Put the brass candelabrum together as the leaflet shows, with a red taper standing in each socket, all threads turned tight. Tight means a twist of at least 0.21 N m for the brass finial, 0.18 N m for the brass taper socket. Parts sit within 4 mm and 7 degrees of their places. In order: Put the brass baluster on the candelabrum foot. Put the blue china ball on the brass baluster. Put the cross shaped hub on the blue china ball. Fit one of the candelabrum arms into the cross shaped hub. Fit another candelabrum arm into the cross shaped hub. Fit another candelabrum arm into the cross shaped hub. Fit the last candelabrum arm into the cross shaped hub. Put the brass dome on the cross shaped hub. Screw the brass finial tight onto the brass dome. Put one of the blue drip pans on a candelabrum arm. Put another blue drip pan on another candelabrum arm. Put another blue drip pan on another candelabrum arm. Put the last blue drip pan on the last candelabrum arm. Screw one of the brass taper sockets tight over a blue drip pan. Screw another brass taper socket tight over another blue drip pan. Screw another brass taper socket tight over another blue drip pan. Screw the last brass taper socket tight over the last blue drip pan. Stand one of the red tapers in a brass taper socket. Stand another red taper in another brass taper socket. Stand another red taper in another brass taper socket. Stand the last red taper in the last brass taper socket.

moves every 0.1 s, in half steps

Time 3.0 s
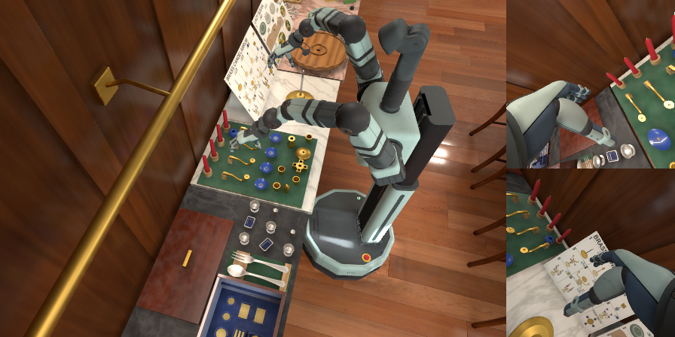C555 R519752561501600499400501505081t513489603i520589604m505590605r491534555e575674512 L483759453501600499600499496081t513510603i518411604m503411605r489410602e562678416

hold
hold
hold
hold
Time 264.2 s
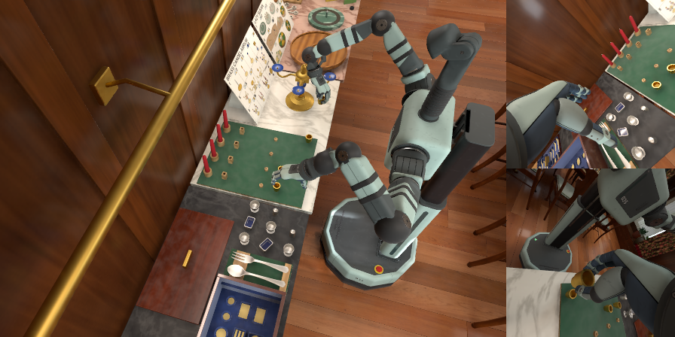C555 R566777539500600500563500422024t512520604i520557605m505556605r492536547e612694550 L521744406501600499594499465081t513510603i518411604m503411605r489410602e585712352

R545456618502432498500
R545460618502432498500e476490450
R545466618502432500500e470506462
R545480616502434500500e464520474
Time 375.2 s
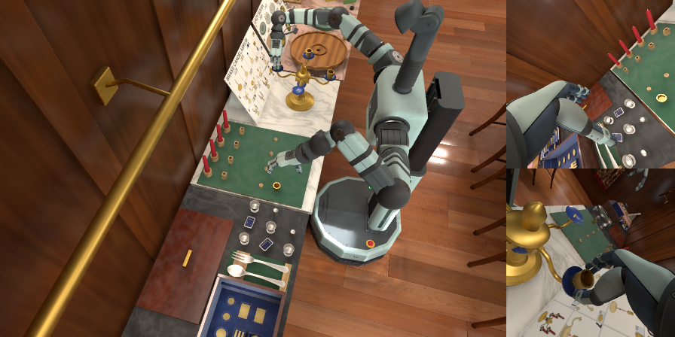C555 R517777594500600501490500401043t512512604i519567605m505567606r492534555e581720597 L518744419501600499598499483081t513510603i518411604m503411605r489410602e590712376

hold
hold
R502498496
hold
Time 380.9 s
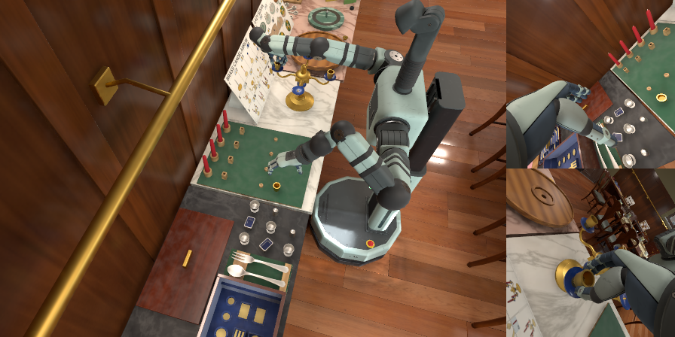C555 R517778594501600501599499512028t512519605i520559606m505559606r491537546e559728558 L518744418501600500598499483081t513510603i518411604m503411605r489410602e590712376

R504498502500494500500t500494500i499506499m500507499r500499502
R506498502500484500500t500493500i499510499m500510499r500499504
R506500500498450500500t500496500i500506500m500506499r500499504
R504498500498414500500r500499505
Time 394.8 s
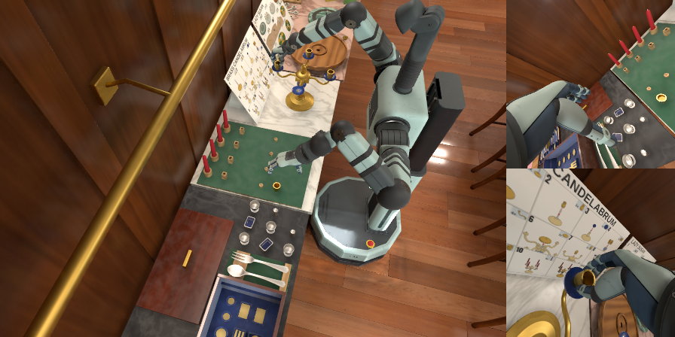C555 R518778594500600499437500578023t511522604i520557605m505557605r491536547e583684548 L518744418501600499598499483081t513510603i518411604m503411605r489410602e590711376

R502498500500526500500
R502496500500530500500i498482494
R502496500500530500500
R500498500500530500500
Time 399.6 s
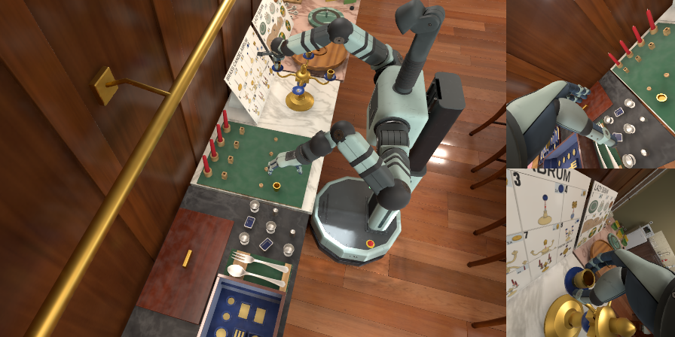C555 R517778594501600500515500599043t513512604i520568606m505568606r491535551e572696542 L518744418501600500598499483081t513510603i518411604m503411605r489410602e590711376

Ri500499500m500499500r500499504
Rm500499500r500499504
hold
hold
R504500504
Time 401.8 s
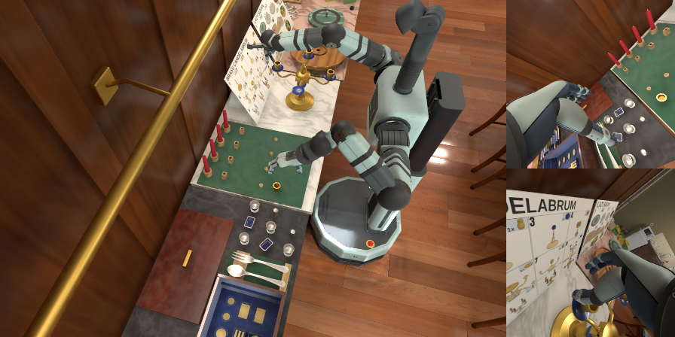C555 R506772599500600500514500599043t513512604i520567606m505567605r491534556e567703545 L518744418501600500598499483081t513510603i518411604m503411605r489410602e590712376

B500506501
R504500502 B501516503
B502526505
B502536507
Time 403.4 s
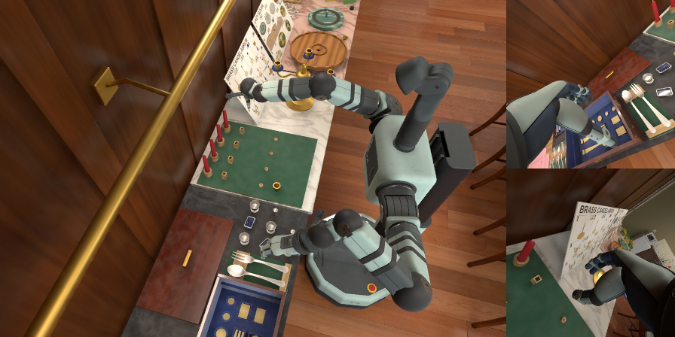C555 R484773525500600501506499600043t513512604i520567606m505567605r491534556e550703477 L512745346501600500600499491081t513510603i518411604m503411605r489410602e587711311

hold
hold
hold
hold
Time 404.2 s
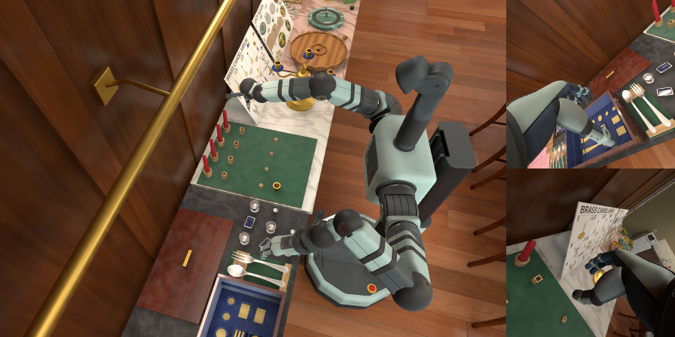C555 R484773525500600500506500600043t513512604i520567606m505567605r491534556e550703476 L512745346501600500600499491081t513510603i518411604m503411605r489410602e587711310

hold
hold
hold
hold
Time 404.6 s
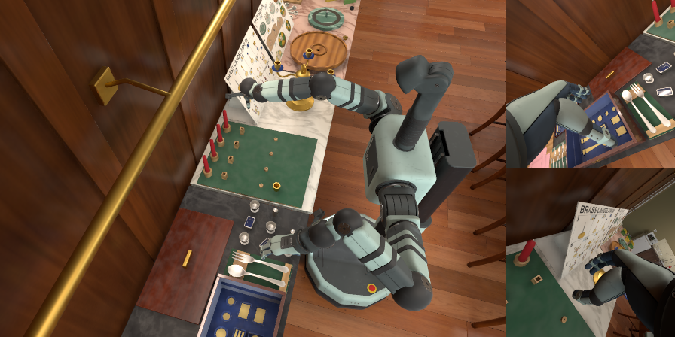C555 R484773525500600500506500600043t513512604i520567606m505567605r491534556e550703476 L512745346501600500600499491081t513510603i518411604m503411605r489410602e587712310

hold
R512510478500478500500
R522524452500454500500
R533536424500432500500
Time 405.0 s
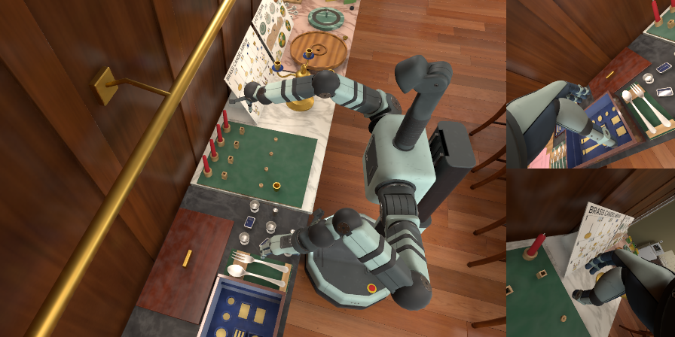C555 R486776520500600500489500599043t513512604i520567606m505567605r491534556e553698474 L511745346501600500600499491081t513510603i518411604m503411605r489410602e587711310

R539548404500414500500e548442494
R543552396500406500500e542452508
R541552398498406500500e530466508
R539554398498406500500e516480520
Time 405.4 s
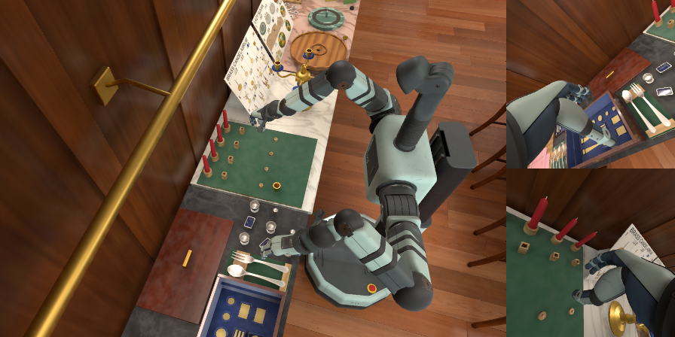C555 R495786498501600500429500570043t513512604i520567606m505567605r491534556e562687473 L512744346501600500600499491081t513510603i518411604m503411605r489410602e587711311

R539554396498406500500e504492524
R541554396498406500500
R541554396498406502500
R541556398500406502500
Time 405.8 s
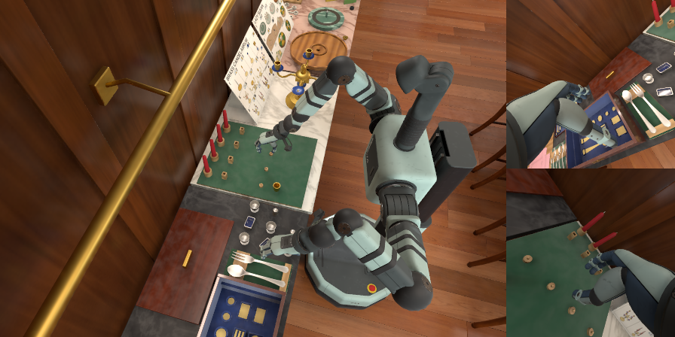C555 R505798474501600499400501507043t513512604i520567606m505567605r491534556e562687477 L512744346501600500600499491081t513510603i518411604m503411605r489410602e587711311

R539556400500408500500
R537556406498414498500
R531552416498422500500
R524542440500440500500
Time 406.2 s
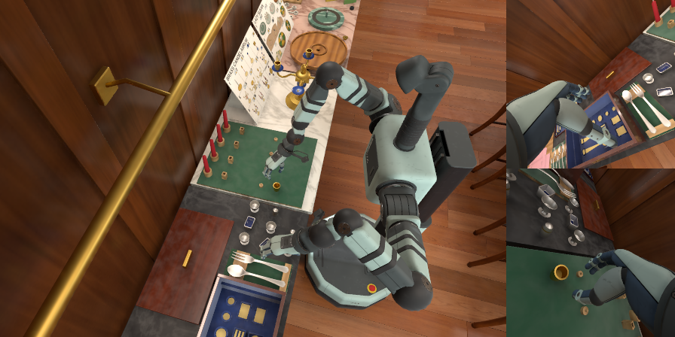C555 R513810453501600499416500445043t513512604i520567606m505567605r491534556e554696480 L512744346501600500600499491081t513510603i518411604m503411605r489410602e587711311

R518530462500462500500
R510514484498482500500
R504504498
hold
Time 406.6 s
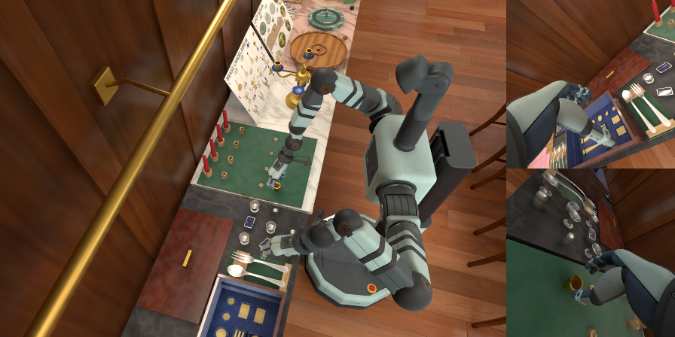C555 R515814448501600499428500431043t513512604i520567606m505567605r491534556e551700480 L512745346501600500600499491081t513510603i518411604m503411605r489410602e587711310

hold
hold
hold
R502518502
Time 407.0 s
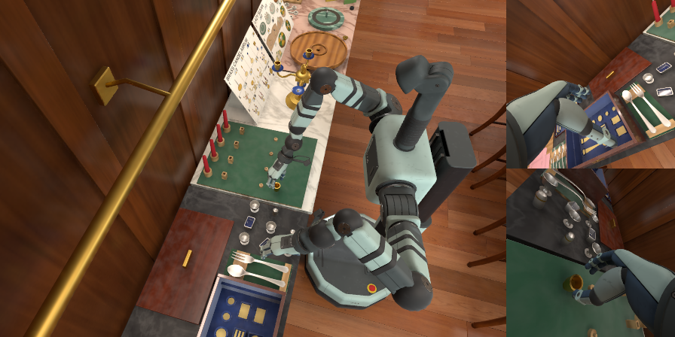C555 R515815448501600499427500431043t513512604i520567606m505567605r491534556e551701480 L512744346501600500600499491081t513510603i518411604m503411605r489410602e587711311

R502538502502502500500
R502538502
R502526502
R502514502
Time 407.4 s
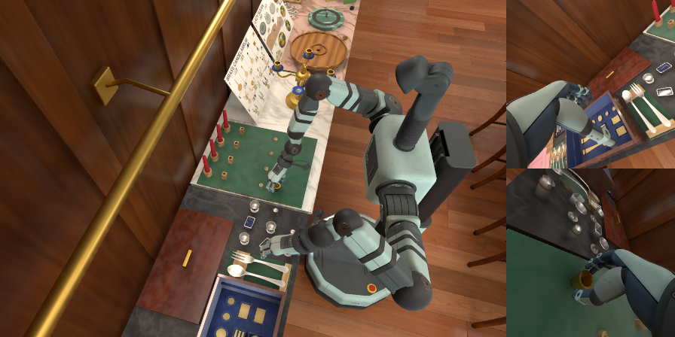C555 R515822448501600500427501432043t513512604i520567606m505567605r491534556e547707480 L511745346501600500600499491081t513510603i518411604m503411605r489410602e587711311

hold
hold
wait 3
R500498502
hold
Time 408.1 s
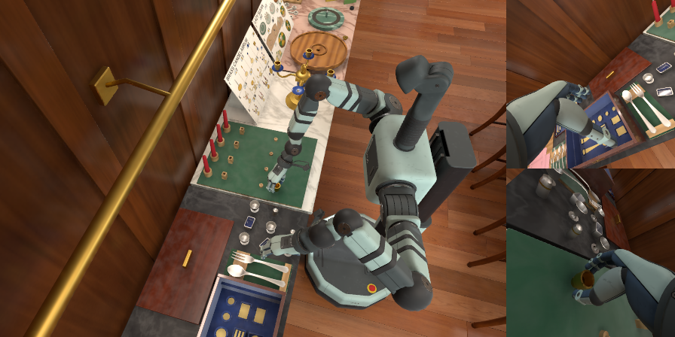C555 R515822448501600500427501432043t513512604i520567606m505567605r491534556e547707480 L512744346501600500600499491081t513510603i518411604m503411605r489410602e587711311

hold
hold
R502500502498500500500t500503500i500496500m500496500
R502502502t500505500i500495500m500495500
Rt500505500i500494500m500495500
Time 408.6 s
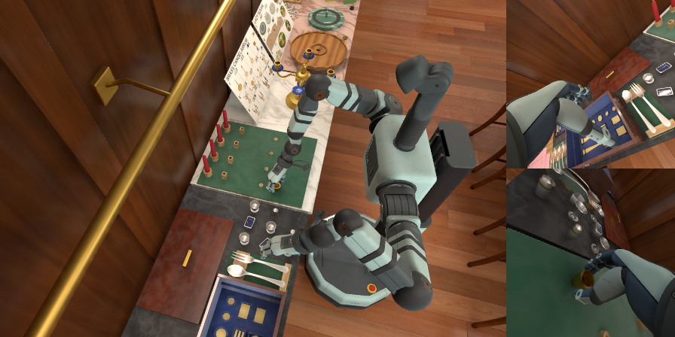C555 R515822448501600499427500432037t513514604i520564606m505564605r491534556e547708480 L512744346501600500600499491081t513510603i518411604m503411605r489410602e587711311

Rt500504500i500494500m500495500
Rt500504500i500494500m500495500
Rt500504500i500494500m500495500
Rt500504500i500494500m500495500
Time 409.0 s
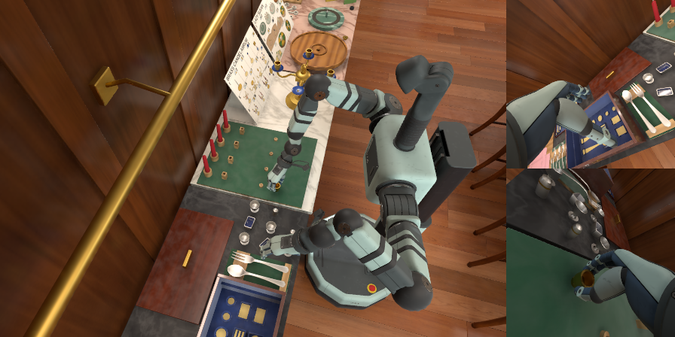C555 R515822448501600499427500432027t513518605i520558606m505558606r491534556e547708480 L512744346501600500600499491081t513510603i518411604m503411605r489410602e587711311

Rt500501500i500498500m500499500
Rt500506499i499497499m500498499r500500499
R502500502t501511498i499495498m500496498r500500497
Rt501512497i499494498m500495498
hold
Rt501512497i499492498m500494498r500500498
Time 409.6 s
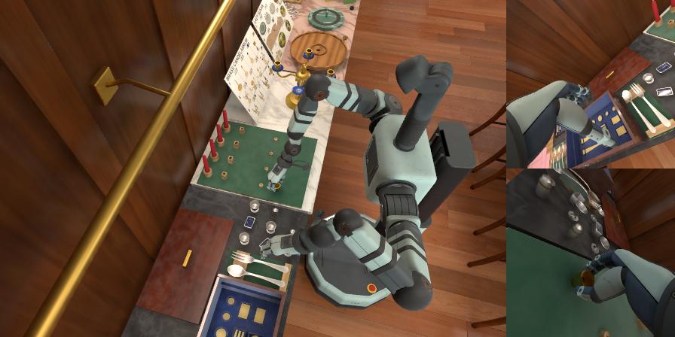C555 R515823448501600499427500432025t513519604i520556606m506557605r491534553e547708480 L512744346501600500600499491081t513510603i518411604m503411605r489410602e587711311

Rr500500498
R502496502r500500498
R502486502500498500500r500500498
R504472508500494500500
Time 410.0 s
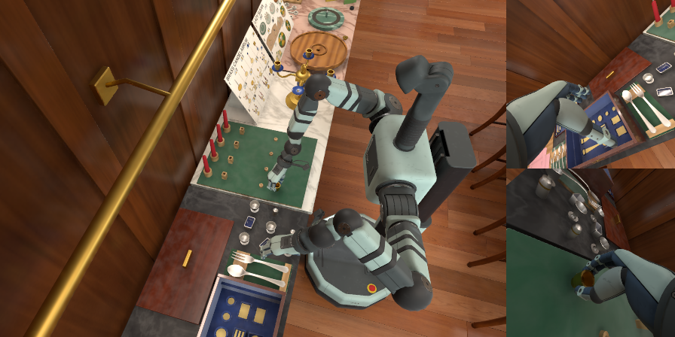C555 R515821448501600499427500431025t513519604i520556605m506556605r491534550e547707480 L512745346501600500600499491081t513510603i518411604m503411605r489410602e587711311

R512456536500478502500r500501498
R518444566500462500500
R523436588498448500500
R529434602498438500500r500501498
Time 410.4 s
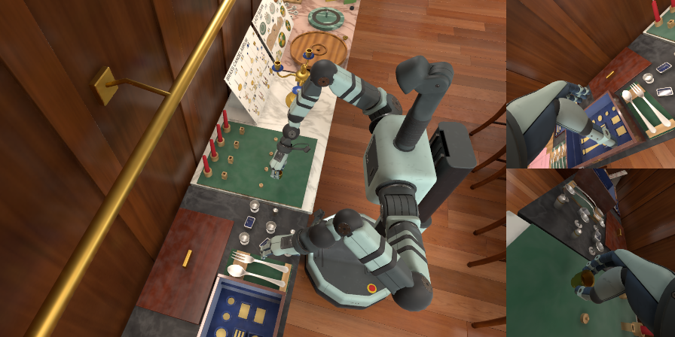C555 R517810461501600499447500415025t513519604i520556605m506556605r491535549e552699491 L512744346501600500600499491081t513510603i518411604m503411605r489410602e587711311

R529434608500434500500
R529434608500434498500
R529434608500434498500
R531436610500432500500
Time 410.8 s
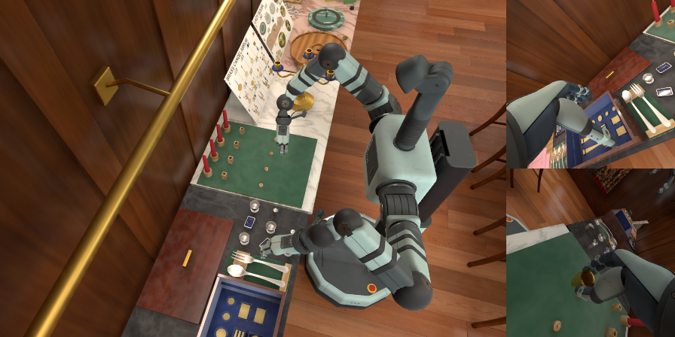C555 R523796484501600499494499400025t513519604i520556605m506556605r491536547e560694504 L512744346501600500600499491081t513510603i518411604m503411605r489410602e587712310

R531440612500432500500
R531442614502432498500
R531444614502432498500
R531444614502430498500
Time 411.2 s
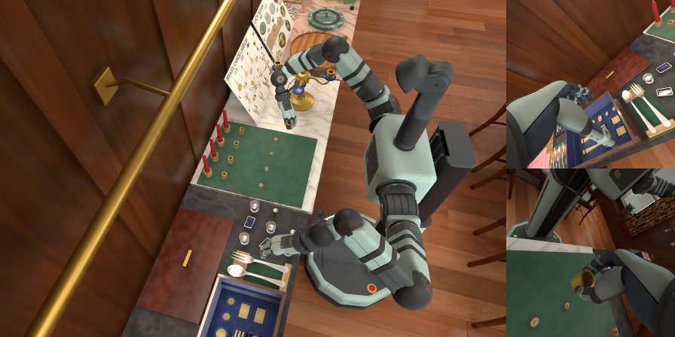C555 R528783508500600499544499410025t513519604i520556605m506556605r491536547e564694513 L512744346501600500600499491081t513510603i518411604m503411605r489410602e587711310

R531448616502430498500
R531452616502430500500
R533456618500428500500
R533462618502428498500e506518526
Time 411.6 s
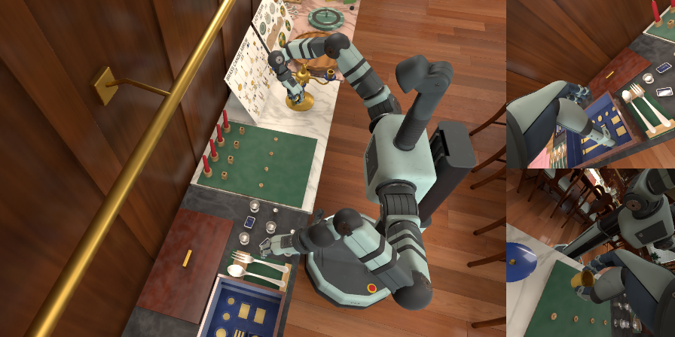C555 R534772533500600499583500445025t513519604i520556605m506556605r491536547e567699523 L512744346501600500600499491081t513510603i518411604m503411605r489410602e587711310

R531478612502432498500e486514498
R527492598502438498500e472518484
R518510564502458500500e466524482
R508524532502478500500e468526484
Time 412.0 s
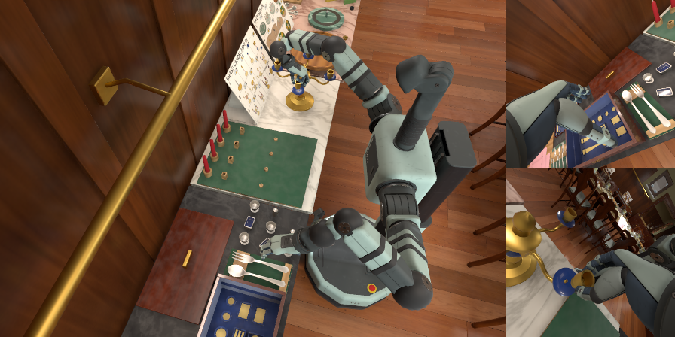C555 R539771553501600500599499485025t513519604i520556605m506556605r491536547e563702522 L512744346501600500600499491081t513510603i518411604m503411605r489410602e587711310

R504518514502490500500e478518488
hold
hold
hold
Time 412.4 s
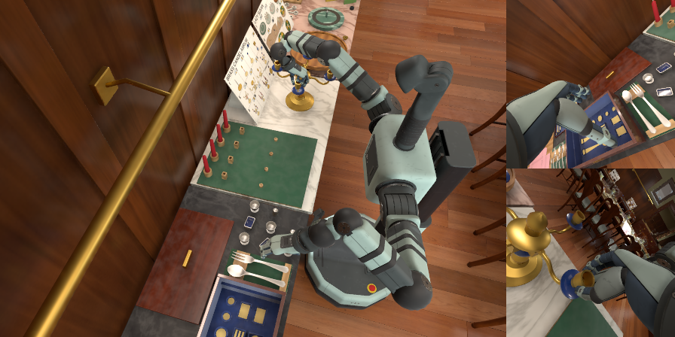C555 R540773555501600500599499489025t513519604i520556605m506556605r491536547e561704520 L512744346501600500600499491081t513510603i518411604m503411605r489410602e587711310

hold
R502500498t502512497m499494498r500501500
R502502498
hold
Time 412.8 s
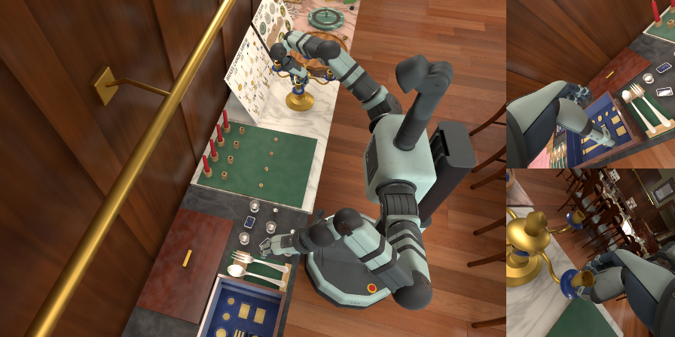C555 R540773555501600500599499489025t513519604i520556605m505556605r491536547e560704520 L512744346501600500600499491081t513510603i518411604m503411605r489410602e587711310

hold
hold
R506506498
R506514498498500502500
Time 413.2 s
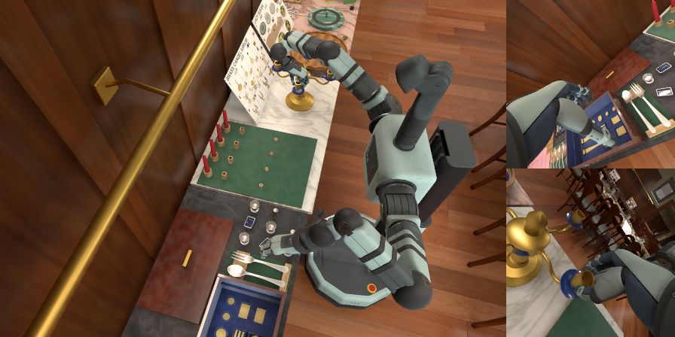C555 R540774555501600500599499489025t513519604i520556605m505556605r491537547e560705520 L512744346501600500600499491081t513510603i518411604m503411605r489410602e587711310

R504518498e486510490
R504516500e486508486
R504508498
hold
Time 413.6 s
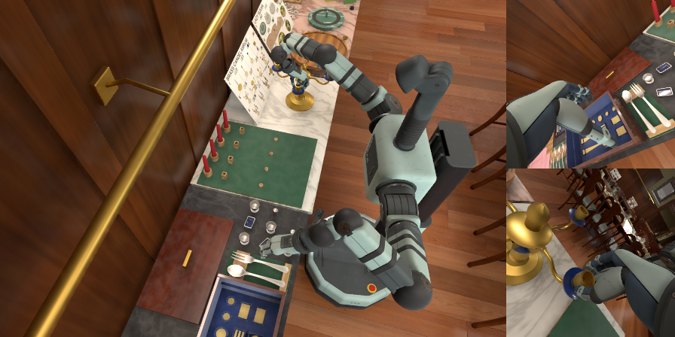C555 R540777555500600500599500489025t513519604i520556605m505556605r491537547e558706518 L512745346501600500600499491081t513510603i518411604m503411605r489410602e587712310

hold
hold
hold
R502502502502528500500t501516497
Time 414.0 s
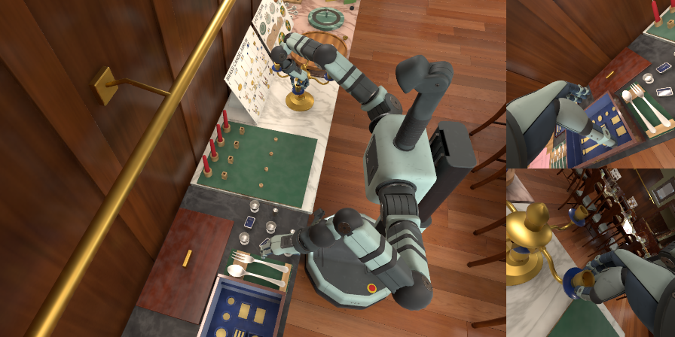C555 R540777555500600500599500489025t514518604i520556605m505556605r491537547e558706518 L512744346501600500600499491081t513510603i518411604m503411605r489410602e587711310

R502502500500558500500t501523494i498489497m500491497
R502500500498584502500t502524493i498488496m500490496
R502500500500600502500
R502500498500608500500m500489496
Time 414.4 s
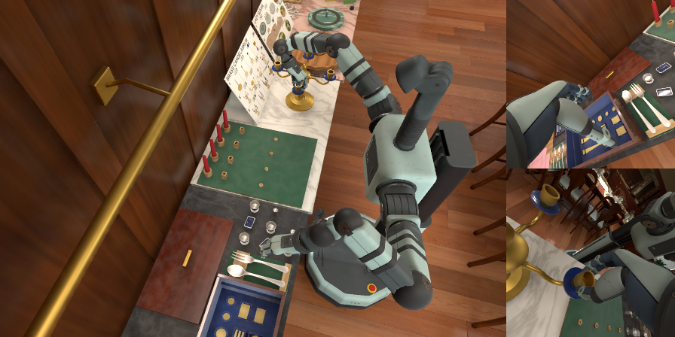C555 R540777555500600501577501436024t511520604i520555605m505556605r491537547e571704532 L512744347501600500600499491081t513510603i518411604m503411605r489410602e587712310

R500500498500610500500
R500500498500610500500
R500500500500610502500
R500500500500608502500
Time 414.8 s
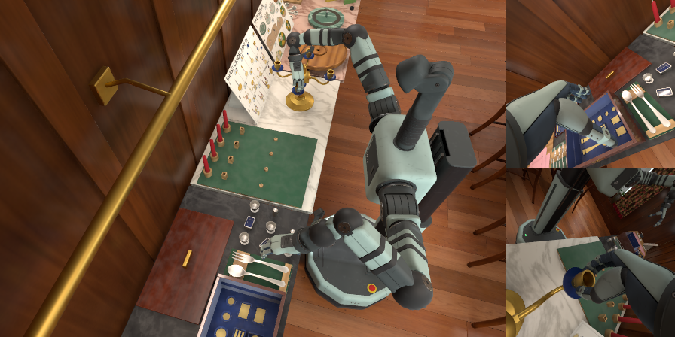C555 R540777555500600501504501400024t511520604i520555605m506556605r491537547e588701540 L512744347501600500600499491081t513510603i518411604m503411605r489410602e587711311

R500500500500608500500
R500502500500608500500t505523493m499489496
R500502500500608500500e546452472
R500502500500608500500e510440448
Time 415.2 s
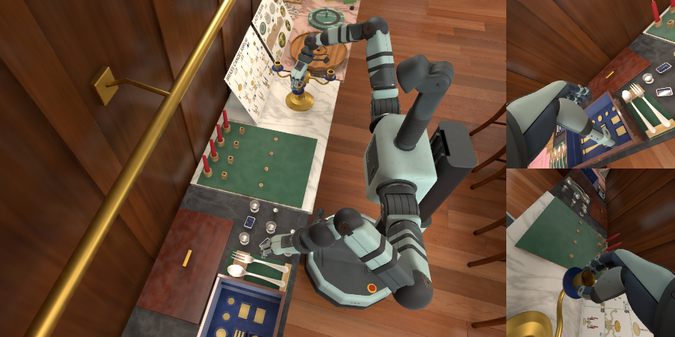C555 R539777555501600501429501430024t512520604i520555605m505556605r491537547e603692538 L512744347501600500600499491081t513510603i518411604m503411605r489410602e587711311

R500500500500610500500e477436430
R502500502502610502500e447440412
R502500502502608502500e417450397
R502500500500608500500e413466393
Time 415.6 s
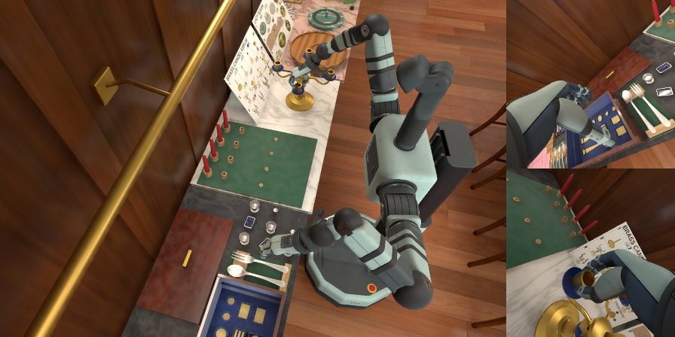C555 R539776555500600500400500506024t513520604i520555605m505556605r491537547e593679520 L512744346501600499600499491081t513510603i518411604m503411605r489410602e587711311

R502502500500608500500
R502502500500606500500
R502500500500604500500
R502502500500604500500
